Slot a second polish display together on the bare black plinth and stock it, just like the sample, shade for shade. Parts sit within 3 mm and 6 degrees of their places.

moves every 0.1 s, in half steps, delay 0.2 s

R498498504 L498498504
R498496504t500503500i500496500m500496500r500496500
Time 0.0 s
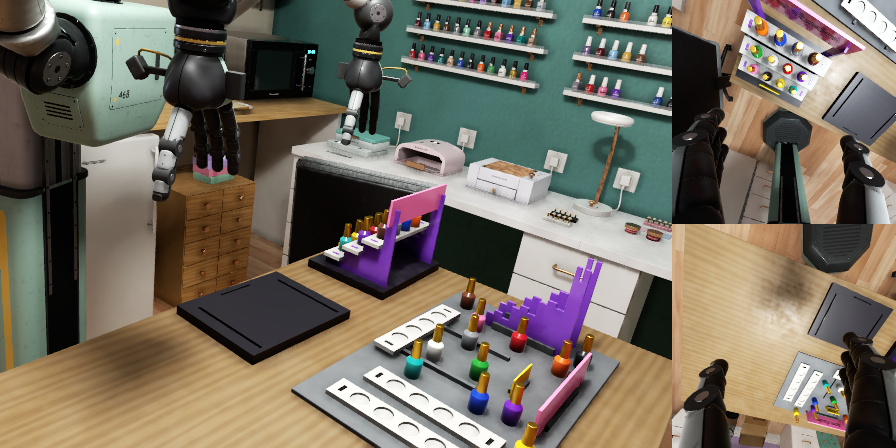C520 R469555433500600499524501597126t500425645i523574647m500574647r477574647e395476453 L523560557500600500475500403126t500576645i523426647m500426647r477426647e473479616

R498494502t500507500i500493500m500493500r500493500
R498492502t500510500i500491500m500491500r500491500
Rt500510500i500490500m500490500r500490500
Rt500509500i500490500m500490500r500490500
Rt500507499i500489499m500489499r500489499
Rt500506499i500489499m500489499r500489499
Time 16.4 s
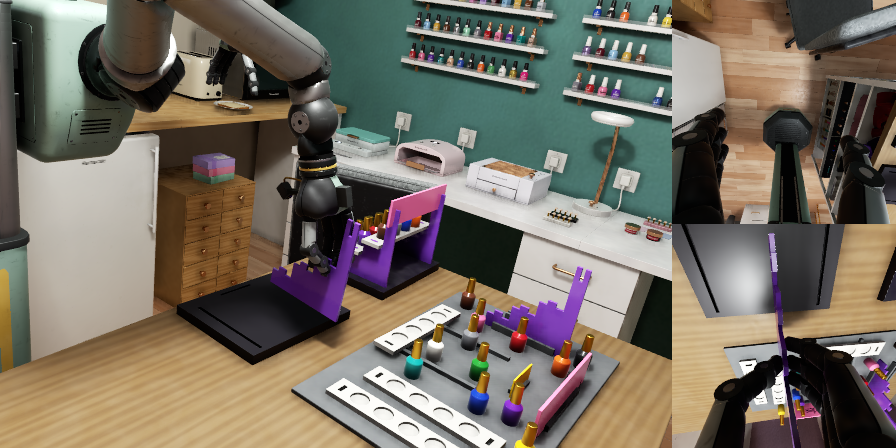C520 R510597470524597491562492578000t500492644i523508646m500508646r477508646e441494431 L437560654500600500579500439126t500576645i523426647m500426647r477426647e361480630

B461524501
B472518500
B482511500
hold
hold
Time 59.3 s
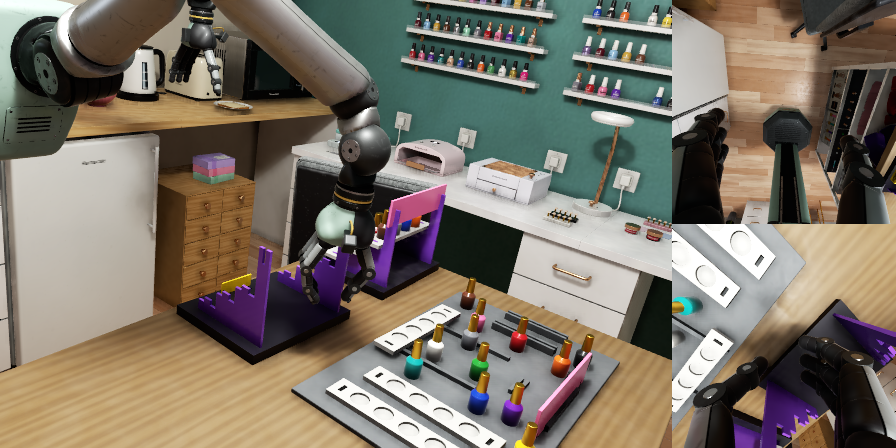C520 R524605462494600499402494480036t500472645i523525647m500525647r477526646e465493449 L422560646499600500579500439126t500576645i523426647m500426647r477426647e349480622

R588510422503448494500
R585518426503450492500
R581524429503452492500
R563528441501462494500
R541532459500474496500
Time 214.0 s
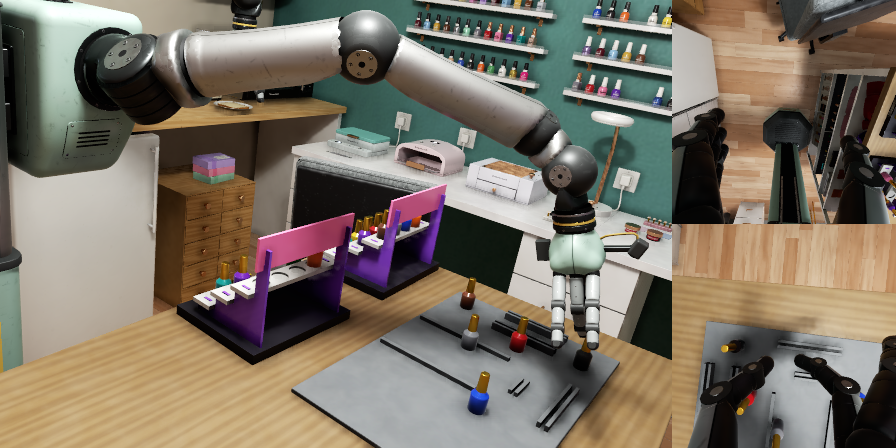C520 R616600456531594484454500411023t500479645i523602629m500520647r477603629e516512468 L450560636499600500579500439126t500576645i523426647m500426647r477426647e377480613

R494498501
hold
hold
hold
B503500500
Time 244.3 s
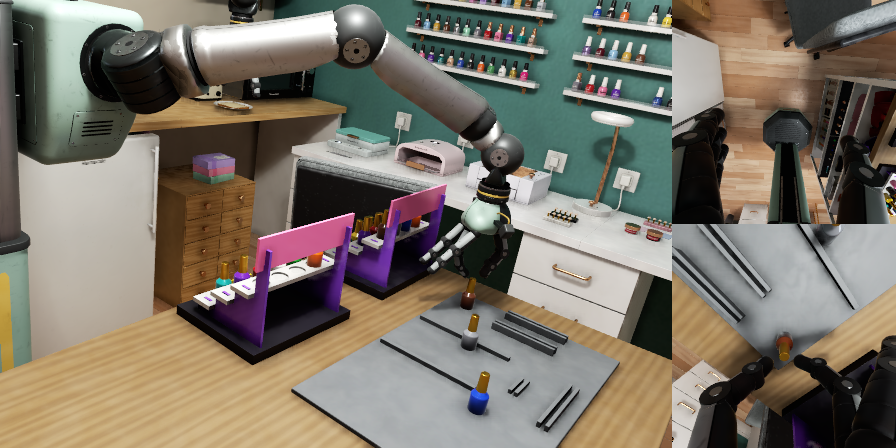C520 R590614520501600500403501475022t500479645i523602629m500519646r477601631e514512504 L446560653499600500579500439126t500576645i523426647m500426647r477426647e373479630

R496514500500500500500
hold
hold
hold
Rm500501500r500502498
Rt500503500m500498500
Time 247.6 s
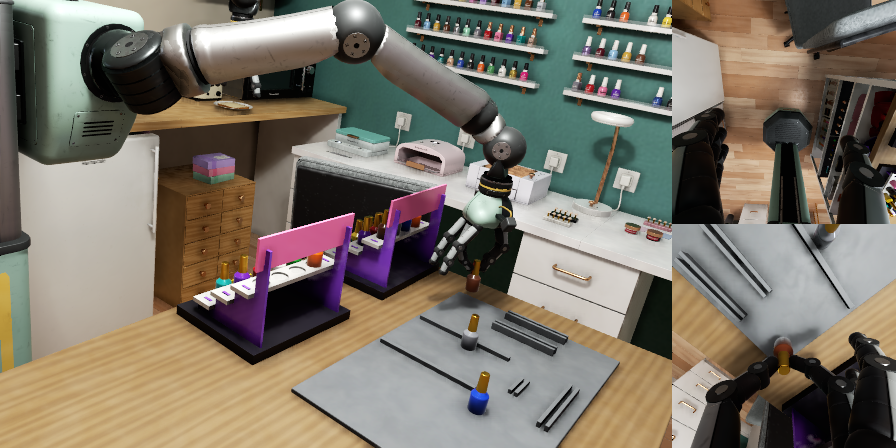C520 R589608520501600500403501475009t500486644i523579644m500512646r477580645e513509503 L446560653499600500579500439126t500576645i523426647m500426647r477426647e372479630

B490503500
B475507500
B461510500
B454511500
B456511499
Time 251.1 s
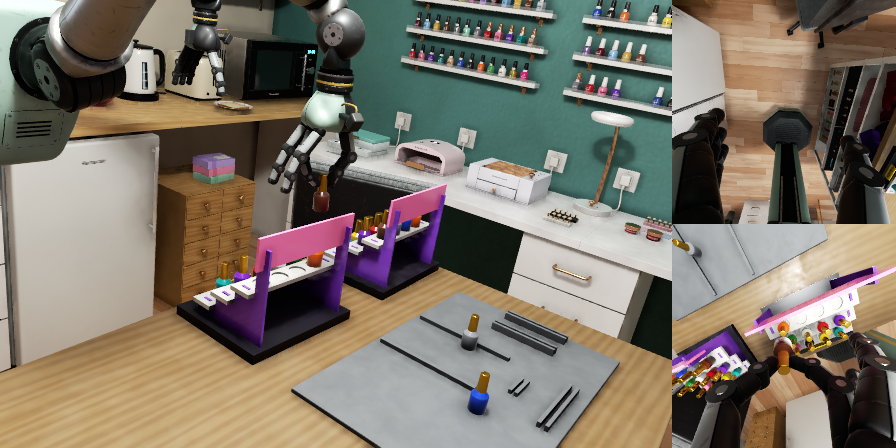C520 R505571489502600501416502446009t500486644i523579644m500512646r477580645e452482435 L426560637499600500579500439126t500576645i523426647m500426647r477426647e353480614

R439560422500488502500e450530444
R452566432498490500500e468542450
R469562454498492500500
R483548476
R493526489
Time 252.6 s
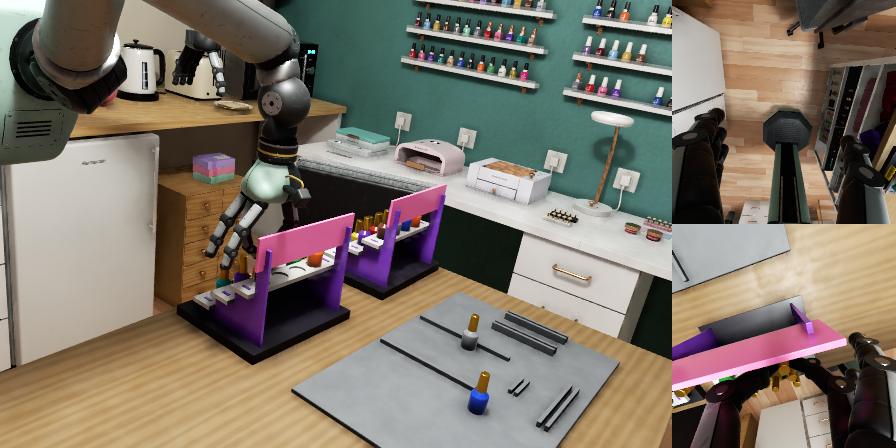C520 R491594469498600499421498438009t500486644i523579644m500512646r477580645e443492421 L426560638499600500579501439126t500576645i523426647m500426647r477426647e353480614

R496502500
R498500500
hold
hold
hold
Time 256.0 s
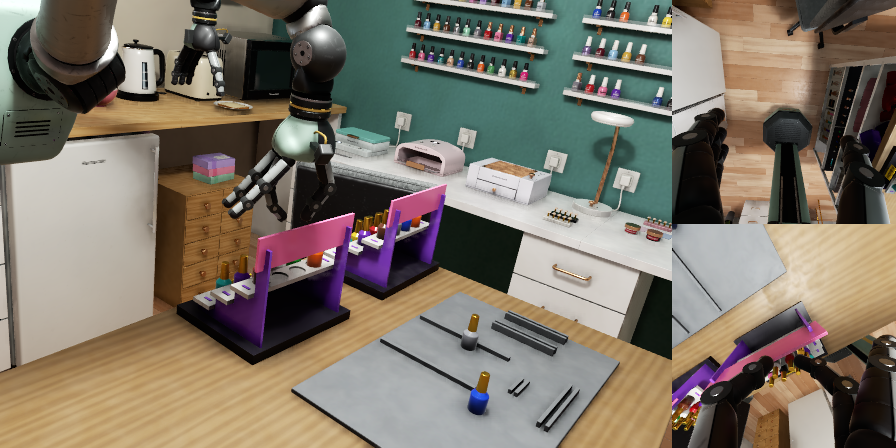C520 R506574463497600503405499470022t500479645i523599632m500519646r477596635e445487426 L426560638499600500579500439126t500576645i523426647m500426647r477426647e353480614

R589514460502566496500r500504497
R591520461502564496500r500504496
R595528461504566497500
R597534461505566495500
R597538461503566494500
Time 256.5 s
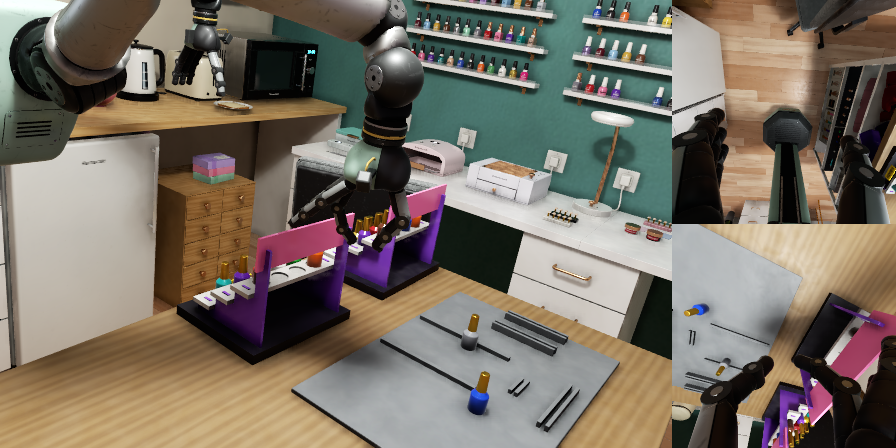C520 R533578453502600509405499531022t500479645i523602629m500519646r477601631e461494431 L426560638499600500579500439126t500576645i523426647m500426647r477426647e353480614

R595540463501566494500
R584540468501560494500
R568538472501548494500
R555534476501540494500
R551534478501538494500
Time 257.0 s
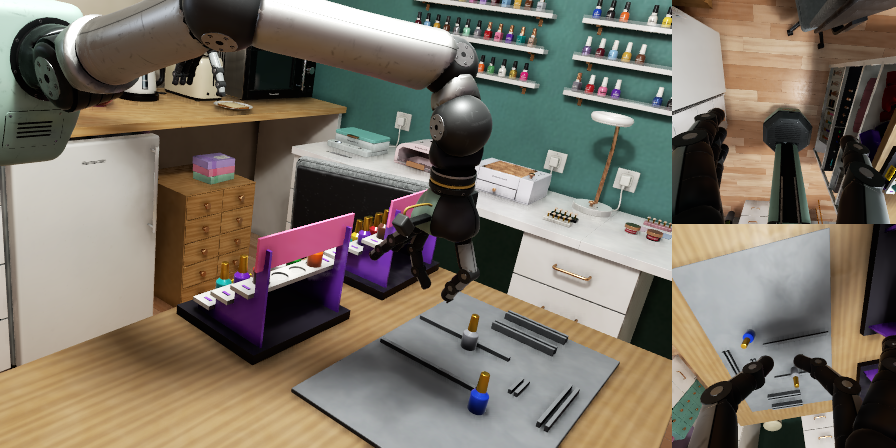C520 R559589443510599509438500579022t500479645i523602629m500519646r477602629e477509440 L426560638499600500579500439126t500576645i523426647m500426647r477426647e353480614

R547540477498534496500
R545548479498532496500e535528546
R540550483498530496500e528528538
R525546489500520496500
R513538493500510496500
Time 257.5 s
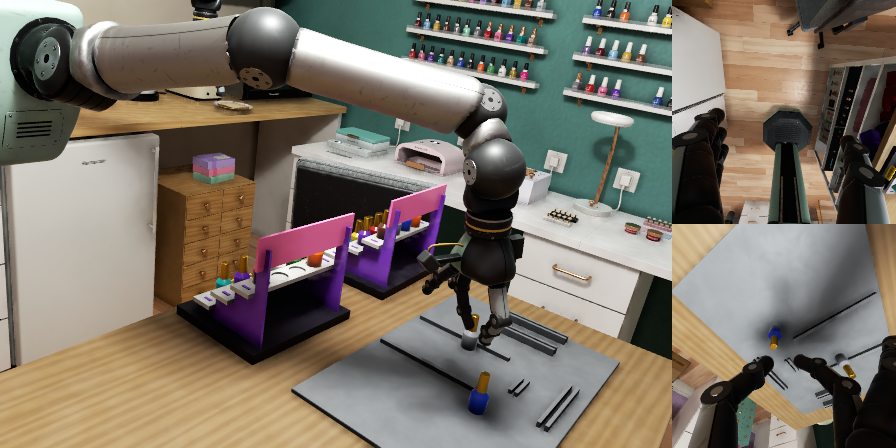C520 R573601438515599504468501595022t500479645i523602629m500519646r477602629e487518451 L426560638499600500579500439126t500576645i523426647m500426647r477426647e353479614

R502522496
hold
hold
hold
hold
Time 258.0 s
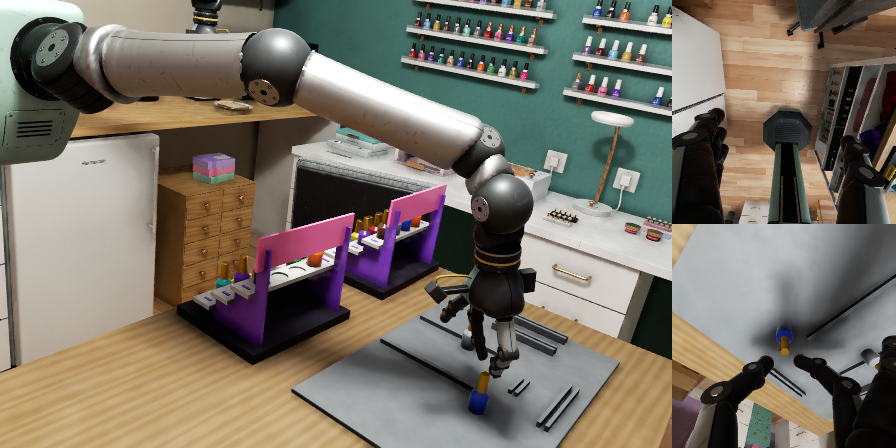C520 R577608436517598504475501597022t500479645i523602629m500519646r477602629e488522452 L426560637499600500579500439126t500576645i523426647m500426647r477426647e353479614

hold
R494496503
hold
hold
hold
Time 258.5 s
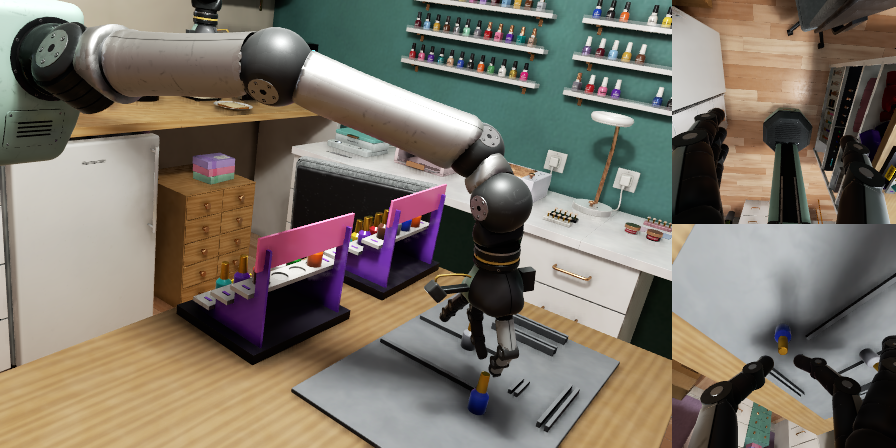C520 R577608437517598504475501597022t500479645i523602629m500519646r477602629e488521452 L426560637499600500579500439126t500576645i523426647m500426647r477426647e353479614

R496506500
R498516498500502500500
R496526498
R496532500
R494530499
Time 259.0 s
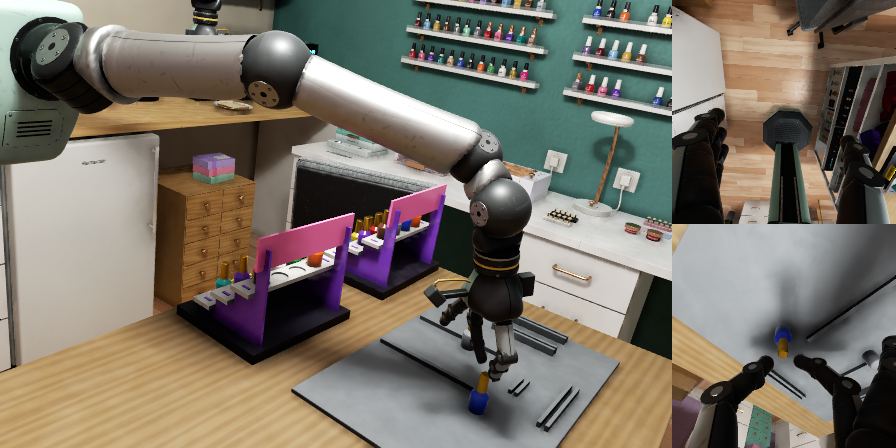C520 R577612437517598503475501597022t500479645i523602629m500519646r477602629e489523452 L426560638499600500579500439126t500576645i523426647m500426647r477426647e353479614

R494520499
R494508499
hold
hold
hold
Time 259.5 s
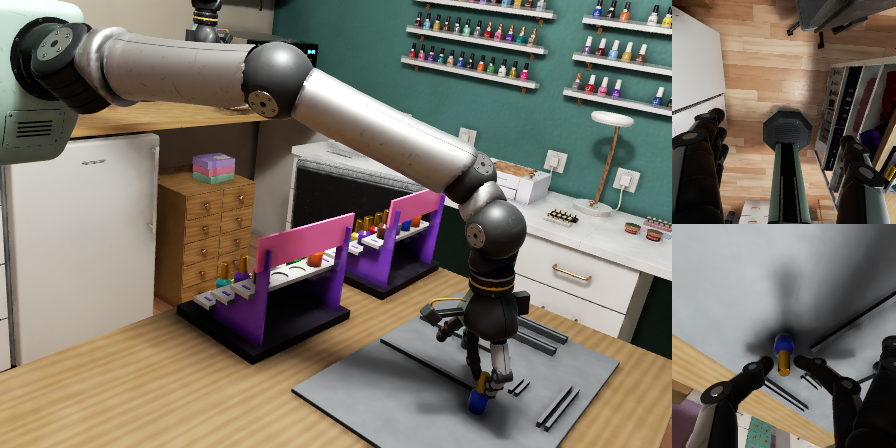C520 R577618436517598503475501597022t500479645i523602629m500519646r477602629e489526452 L426560637499600500579500439126t500576645i523426647m500426647r477426647e353479614

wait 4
Rt500504500m500498501
Rt500506500m500496501
Rm500496500
Rt500506500m500494500
Rt500506500m500494500
Rt500501500m500498500
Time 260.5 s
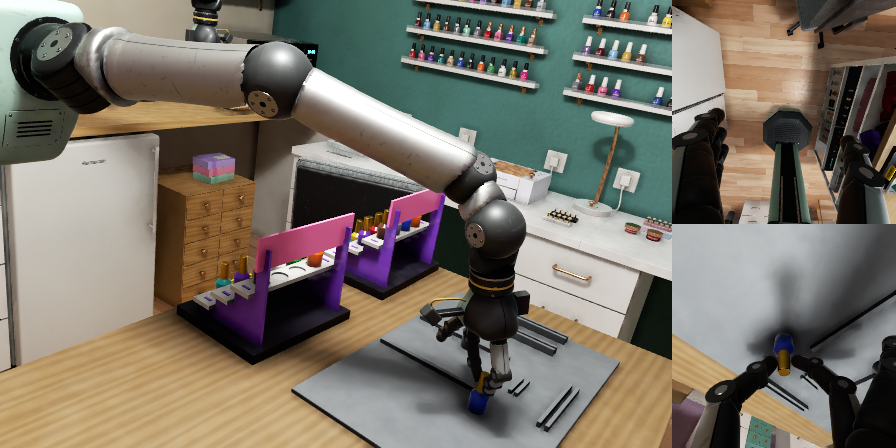C520 R577618436517598503475501597013t500484645i523602629m500515647r477602629e489526452 L426560637499600500579500439126t500576645i523426647m500426647r477426647e353479614

Rt500505498i500499501m500493497r500499501
Rt500509496i500495505m500485493r500496504
Rt500513493i500494505m500480490r500494505
Rt500513494i500494505m500481491r500494505
Rt500513494i500494505m500480491r500494505
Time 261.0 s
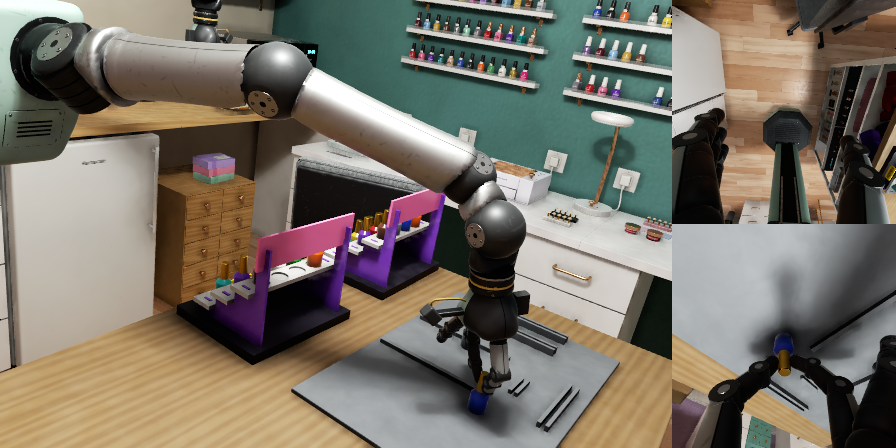C520 R577618436517598503475501597009t500486645i523599632m500513646r477600632e489526452 L426560637499600500579500439126t500576645i523426647m500426647r477426647e353479614

Ri500494505r500494505
Rt500513495i500493505r500493505
hold
hold
R494476499i500497502r500496502
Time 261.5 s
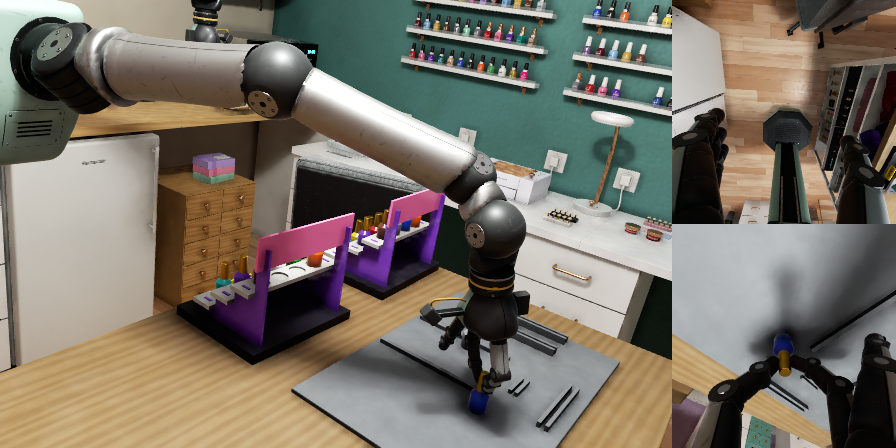C520 R577618436517598503475501597009t500487645i523590640m500513646r477590639e489526452 L426560637499600500579500439126t500576645i523426647m500426647r477426647e353479614

R494452501i500497502r500495503
R485428508500502498500
R474418515500504500500r500495502
R465426520500506500500
R461442524500506500500
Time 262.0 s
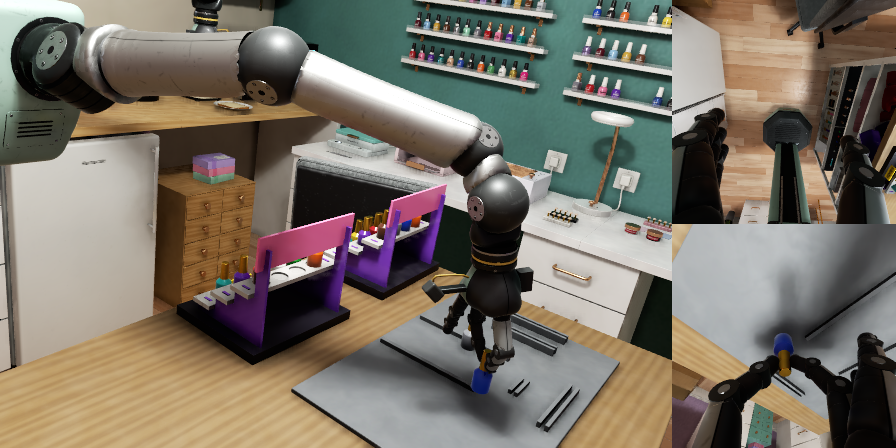C520 R575604438518598503477501597009t500487645i523586642m500513646r477584643e486519449 L426560637499600500579500439126t500576645i523426647m500426647r477426647e353479614

R459454525500506502500r500496502
R459456525500508502500e471462476
R443448538500510500500e459440473
R426436550500514500500e444436465
R415432554502516500500e444448465
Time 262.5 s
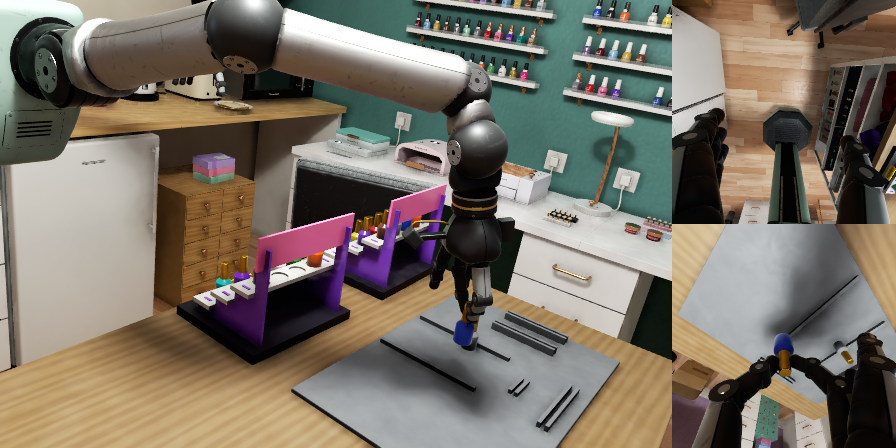C520 R564591445518598501484501599009t500487645i523586642m500513646r477578645e476507439 L427560637499600500579501439126t500576645i523426647m500426647r477426647e353480614

R411436556502516502500e449458472
R413442556500518502500e451450486
R415448558500518502500e452448494
R412452562502518502500e451444502
R410454564502518502500e455454503
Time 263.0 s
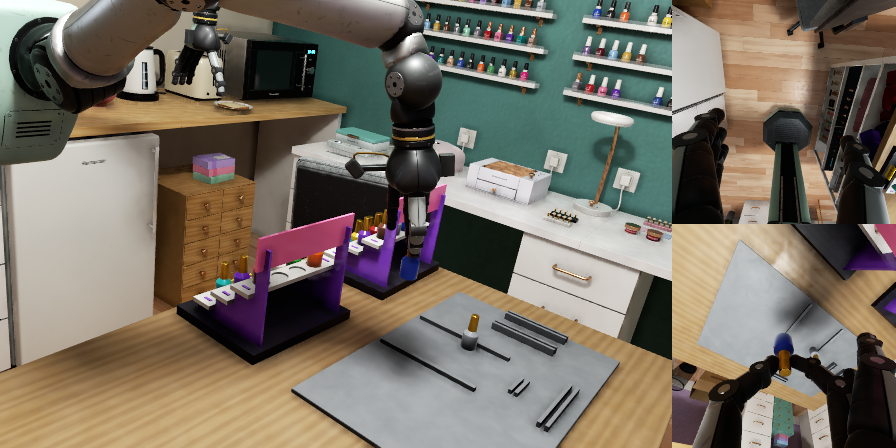C520 R541575460519598498501502600009t500487645i523586642m500513646r477578645e460492432 L426560637499600500579500439126t500576645i523426647m500426647r477426647e353480614

R406458565502518502500e464472498
R406466565502518502500e470482494
R406476565502518500500e471472507
R408490566500518500500e476468513
R421528555500516502500e501492508
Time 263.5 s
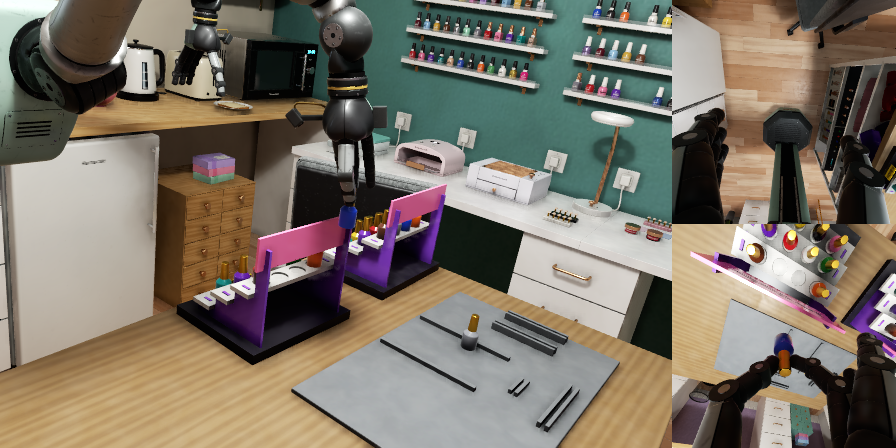C520 R516566477519598496518501598009t500487645i523586642m500513646r477578645e447483431 L426560637499600500579501439126t500576645i523426647m500426647r477426647e353480614

R445566540502512502500e528520499
R469592523502506502500e543536497
R491596507e548540500
R496582500
R496554500
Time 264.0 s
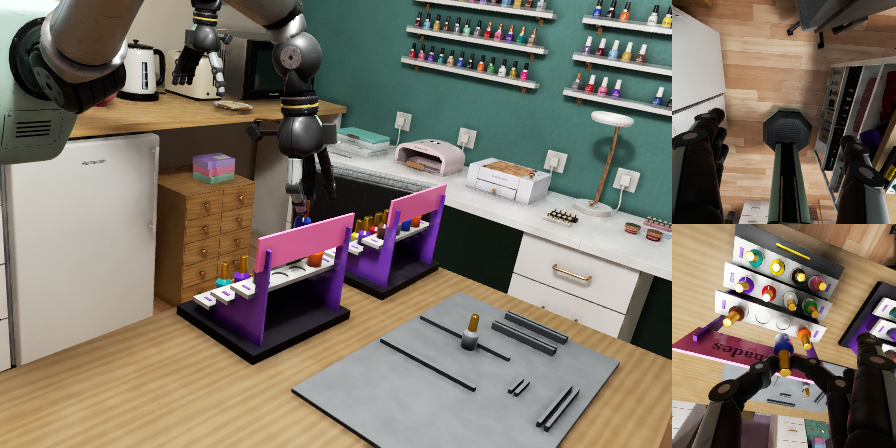C520 R504584485517598494528501596009t500487645i523586642m500513646r477578645e453487431 L426560637499600500579501439126t500576645i523426647m500426647r477426647e353480614

R494528499
hold
hold
hold
R498498500
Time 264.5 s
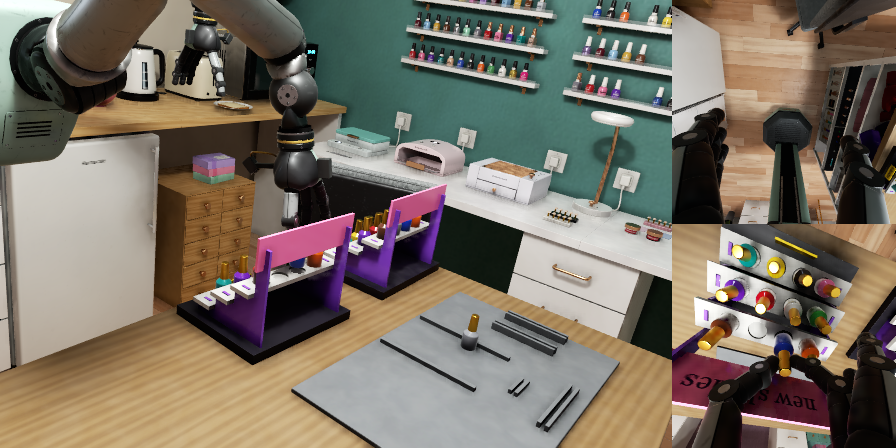C520 R503592485517598494527501596009t500487645i523586642m500513646r477578645e457491431 L426560638499600500579500439126t500576645i523426647m500426647r477426647e353480614

hold
R496500500502500500500
R497504496504500498500
R499506494506500499500
R498506498504498498500
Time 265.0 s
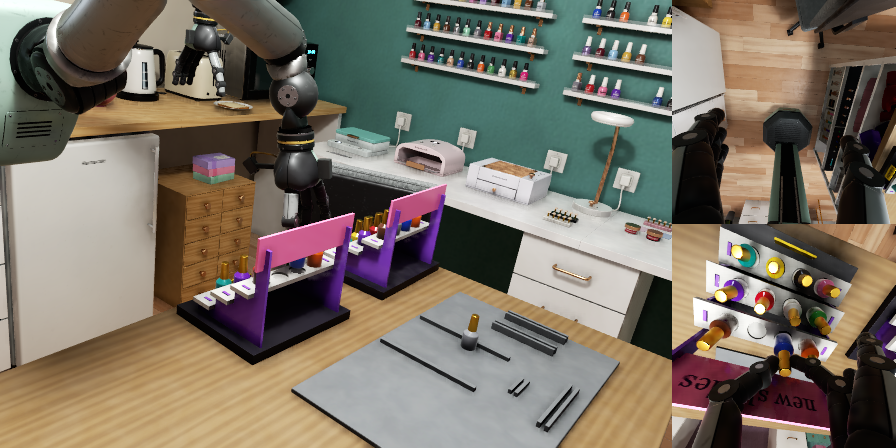C520 R503592485518598495527500596009t500487645i523586642m500513646r477578645e456491430 L426560638499600500579500439126t500576645i523426647m500426647r477426647e353480614

R498506500
R498508500
R498506500
R496502500
hold
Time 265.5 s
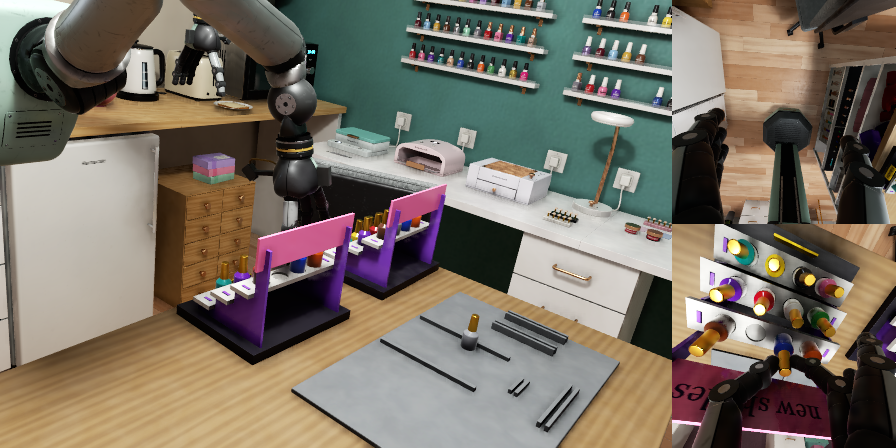C520 R504595485518598497526498596009t500487645i523586642m500513646r477578645e456492429 L426560638499600500579500439126t500576645i523426647m500426647r477426647e353480614

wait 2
Rt500510496m500485493
Rt500503499m500495498
Rt500499500m500501500
hold
Rt500499500
Rt500499500m500500499
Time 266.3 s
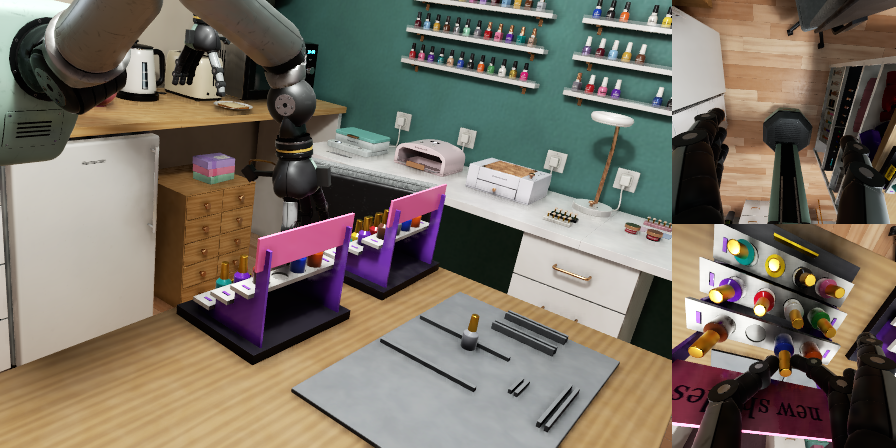C520 R504595485518598497526498596013t500485645i523586642m500515647r477578645e456492429 L426560637499600500579500439126t500576645i523426647m500426647r477426647e353480614

Rt500497500m500502500
Rt500493500i500505496m500506500r500508496
Ri500509494r500514492
Rt500496500i500513490m500503500r500514492
R498494500i500510492r500513491
R498474500m500499500r500512491
R500450500r500509493
